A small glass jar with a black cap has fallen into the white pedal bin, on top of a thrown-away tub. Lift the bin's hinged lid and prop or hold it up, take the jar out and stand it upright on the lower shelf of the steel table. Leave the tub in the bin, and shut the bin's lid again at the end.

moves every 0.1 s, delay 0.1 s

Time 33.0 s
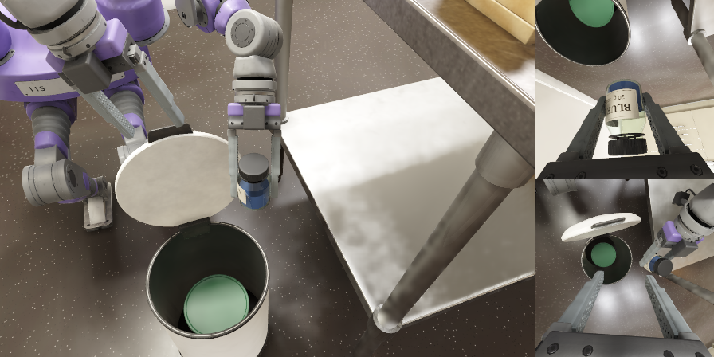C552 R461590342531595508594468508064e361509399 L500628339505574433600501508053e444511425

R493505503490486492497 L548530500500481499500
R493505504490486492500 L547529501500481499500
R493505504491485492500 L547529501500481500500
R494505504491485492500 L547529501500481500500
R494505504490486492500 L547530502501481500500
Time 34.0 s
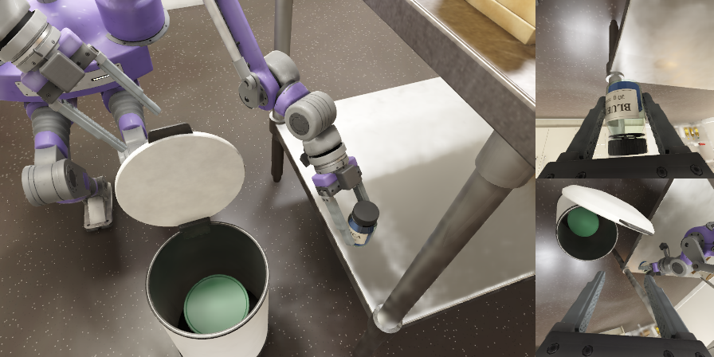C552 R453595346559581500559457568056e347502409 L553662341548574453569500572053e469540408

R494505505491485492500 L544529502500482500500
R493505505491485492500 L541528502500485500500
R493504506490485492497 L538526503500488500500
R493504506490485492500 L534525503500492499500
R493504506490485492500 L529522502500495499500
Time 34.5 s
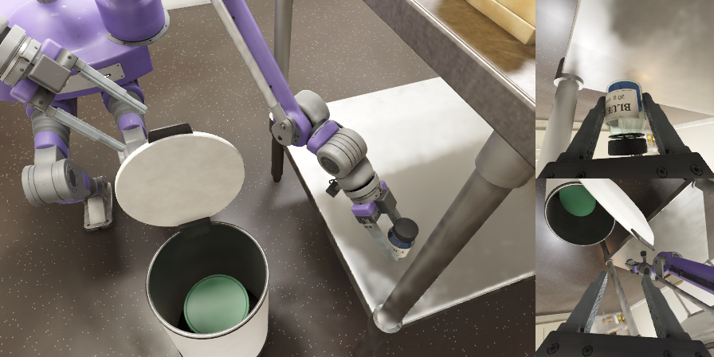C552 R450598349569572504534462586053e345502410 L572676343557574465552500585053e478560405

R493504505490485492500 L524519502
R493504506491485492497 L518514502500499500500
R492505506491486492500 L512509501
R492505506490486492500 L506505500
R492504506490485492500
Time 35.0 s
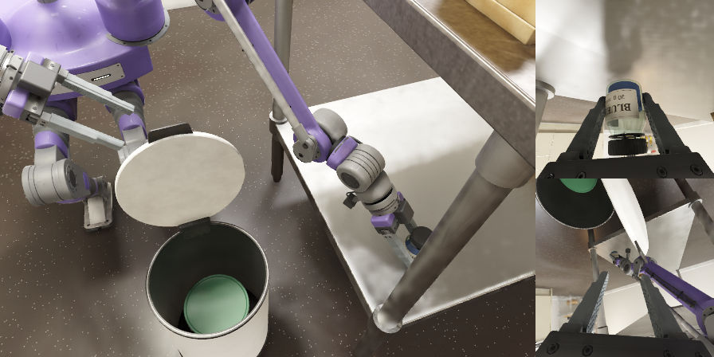C552 R446600352577562512505476597050e345502409 L581683343558574466550500586053e482570406

R493504506491485492497
R492505507491485492500
R492505507490485492500
R493505507490485492500
R498507507491487493500
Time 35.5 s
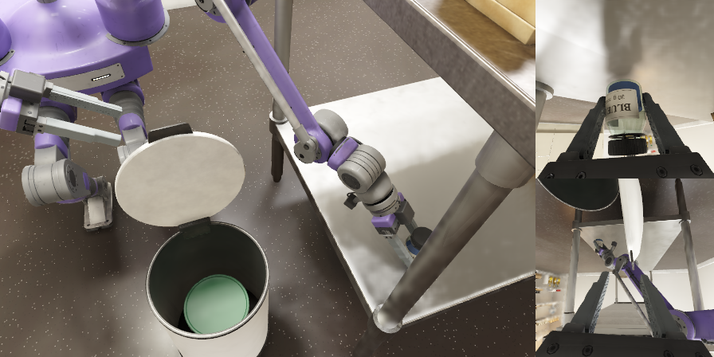C552 R441603356581553525473497596047e348504404 L581683343558574466550500586053e482570406

R506511509493489494500
R511512509495492496497
R511509506498496498497
R507505503
hold
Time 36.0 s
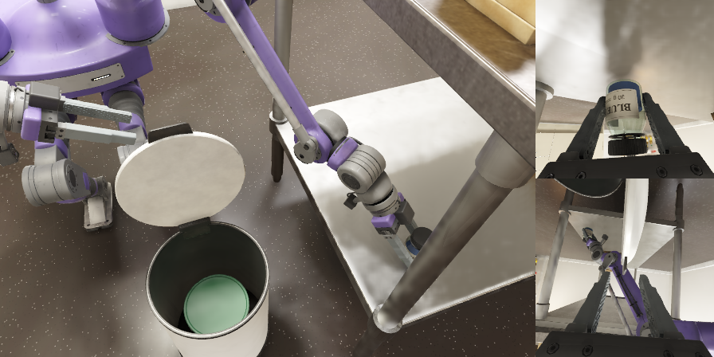C552 R446607359582550530464504593044e352507398 L581683343558574466550500586053e482570406

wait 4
L500501500
L500503500
L500505500
L500505500
L500504500
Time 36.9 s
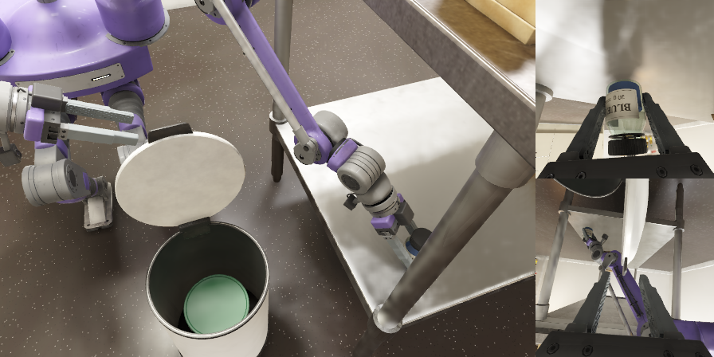C552 R446607359582550530464504593044e352507398 L581684343558574466550500586053e482572406

L500504500
L500504500
L500504500
L500503500
L500503500
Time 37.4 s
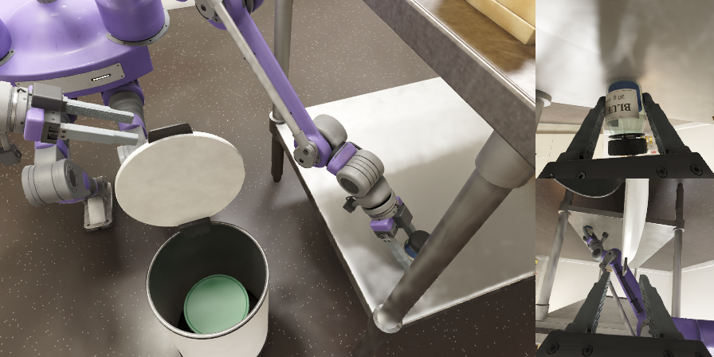C552 R446607359582550530464504593044e352507398 L581686343558574466550500586053e483574406

L500504500
L500500500
hold
hold
hold
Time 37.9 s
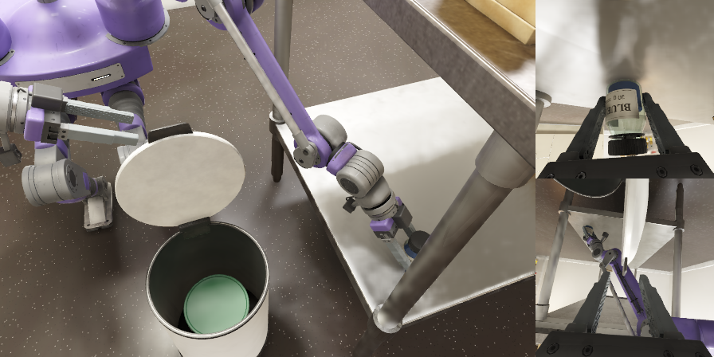C552 R446607359582550530464504593044e352507398 L581686343558574466550500586053e483574406

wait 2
R504502502500500500493 L500500500500500500522
R508505504500500500477
R515510507499500500500
R519512507500500500479
R519509497503501500500
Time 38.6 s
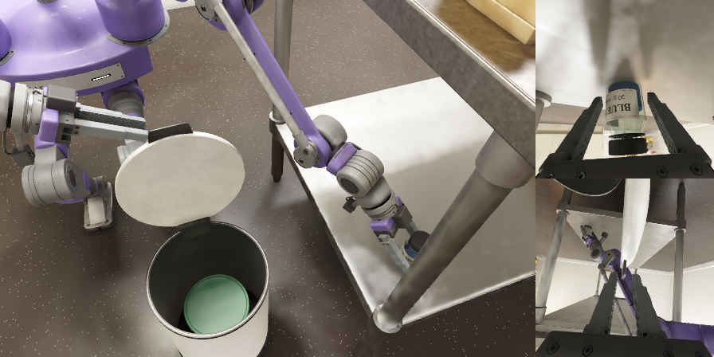C552 R451611361582550529464504593015e356509396 L581686343558574466550500586075e483574406

R515505484506504501500
R512503475508506502500 L497498501
R512502470510507502500 L494494502
R513503464512508501500 L489487503
R514506460514509501500 L484481505
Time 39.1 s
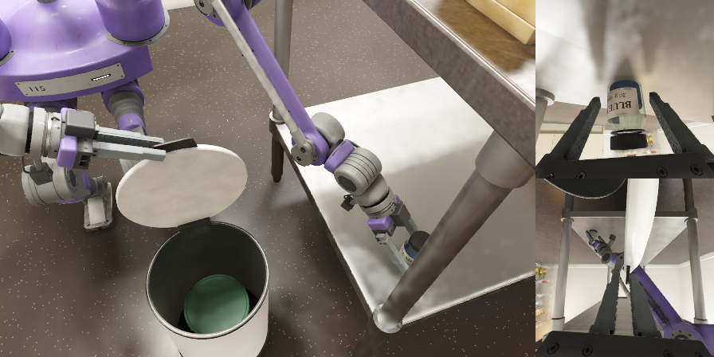C552 R459613348583547529474488596015e361515388 L578684344558574466550500586075e482569405

R514511458515510502500 L478476508
R514514458515511503500 L475476512500500500503
R514517460515511503500 L473483522
R514519462516511502503 L474492532500500500505
R513521465516511502500 L477498534
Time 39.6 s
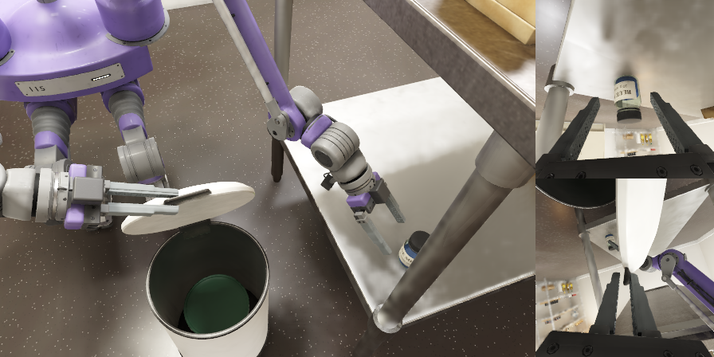C552 R467621327586543526493460591017e368529375 L565674353558574466550500586080e476553407

R512523467515511503500 L481500529
R511525469515511503500 L487500521
R510527471516511503503 L492500513
R510528474516511503500 L496501506
R509529477515511504500
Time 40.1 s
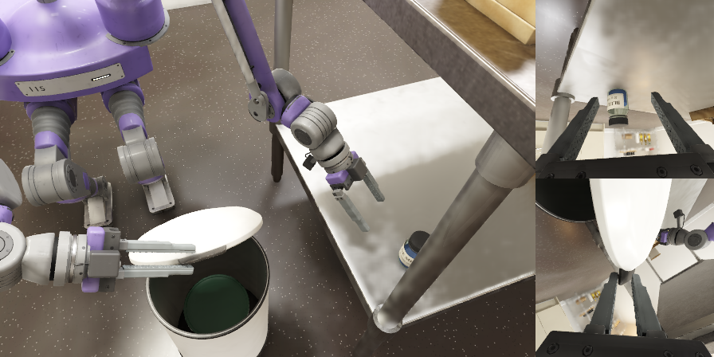C552 R473634311588542521513435575021e374546365 L558674363558574466550500586080e476549409

R508531479515511504500
R507532480515511503503
R507532482516510503500
R506532484516510504500
R505533487515511504500
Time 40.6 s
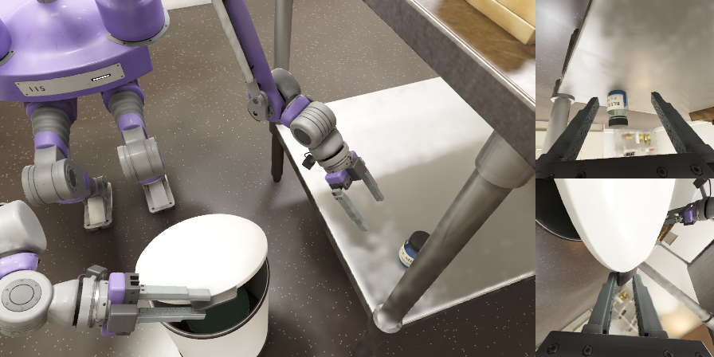C552 R477651301589543516530418549024e377564360 L558674363558574466550500586080e476549409

R505533489515511504503
R504533491515510503500
R503531493514510503500
R502527495512508503500
R502521497509506502500
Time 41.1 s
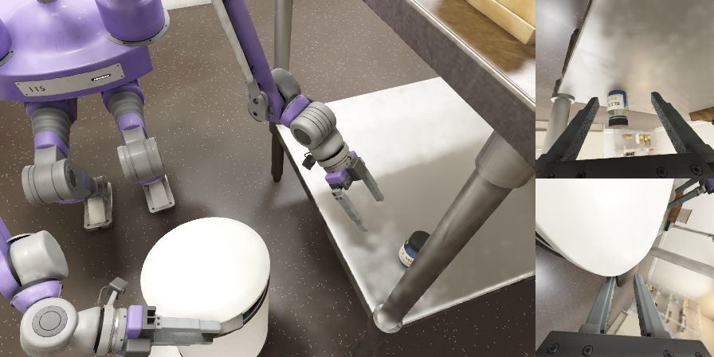C552 R479668296589545511542412520027e379580358 L558674363558574466550500586080e476549409

R501516498507505502500
R501512499505504502500
R501509499504503501500
R500507499503502500500
R500506500502502500500
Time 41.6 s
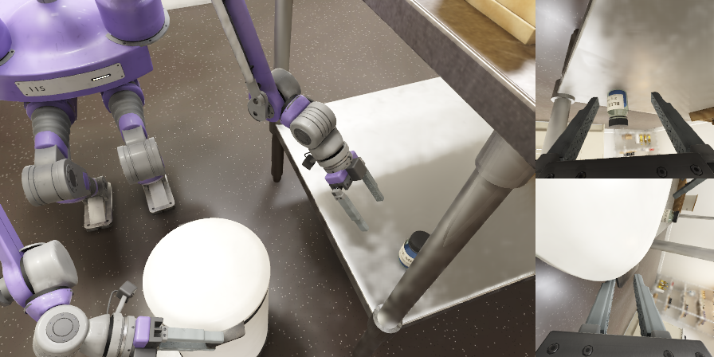C552 R479674295588546510545411509027e380586358 L558674363558574466550500586080e476549409

R500505500502502501500
R500504500502501501500
R500504500502501501500
R500504500502501500500
hold
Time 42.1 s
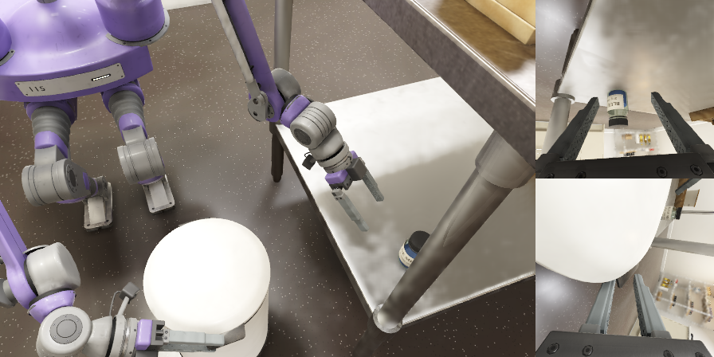C552 R479677295588547509547412505027e380588359 L558674363558574466550500586080e476549409

R500501499
hold
hold
R500500500
R500500500500500500506
R497498500
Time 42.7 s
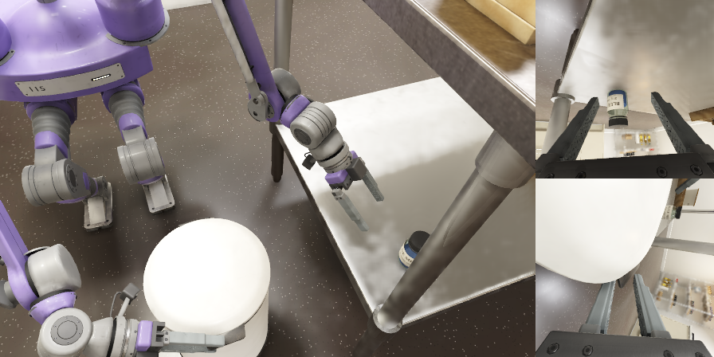C552 R479677295588547509546411504033e380589359 L558674363558574466550500586080e476549409

R492496500500500500519
R483491498
R475485497500500500516
R470475498
R471466498500500500515
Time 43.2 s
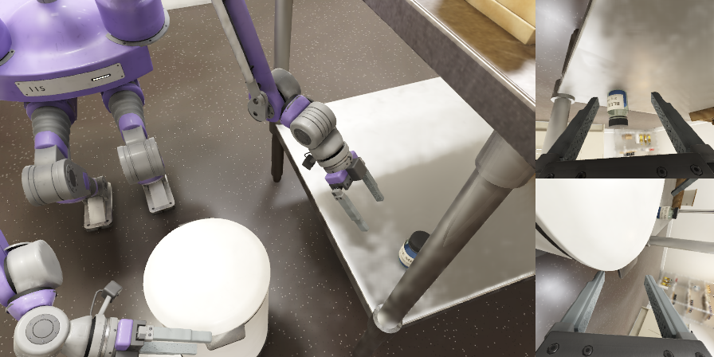C552 R469670294588547509546411504062e376577356 L558674363558574466550500586080e476549409

R478461498
R485461499500500500504
R492470500
R496481500
R498492499
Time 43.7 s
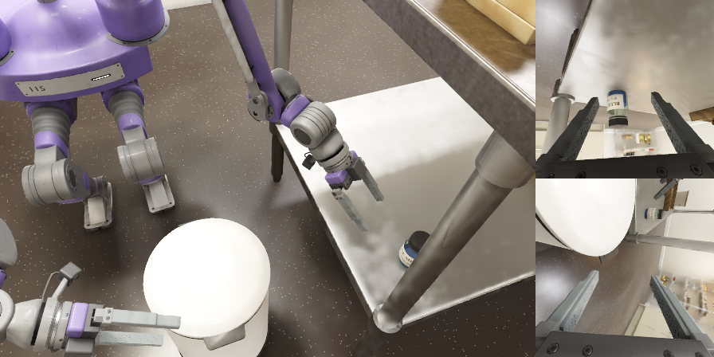C552 R462653293588547509546412504080e371560358 L558674363558574466550500586080e476549409

hold
R500500500
hold
hold
hold
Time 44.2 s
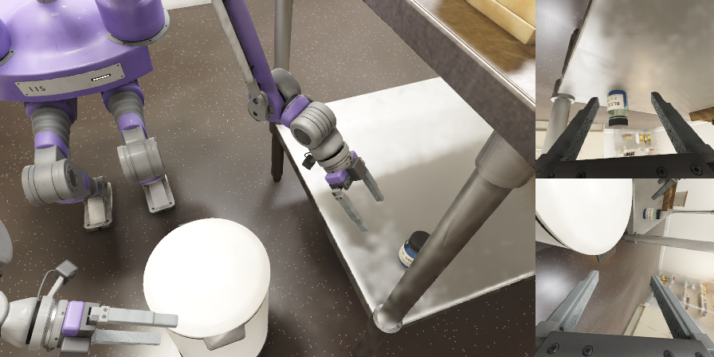C552 R462653293588547509546411504080e371560358 L558674363558574466550500586080e476549409

hold
hold
hold
hold
hold
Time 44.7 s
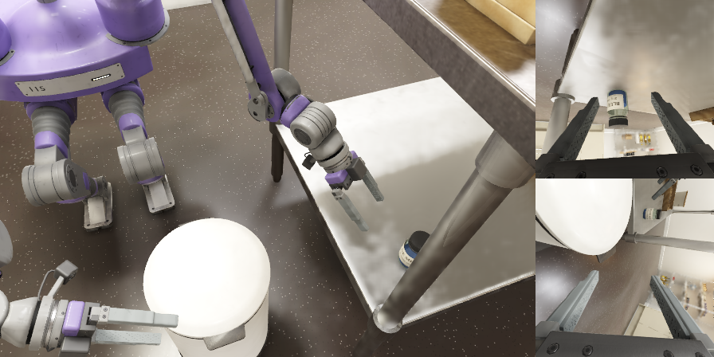C552 R462653293588546509546411504080e371560358 L558674363558574466550500586080e476549409

done
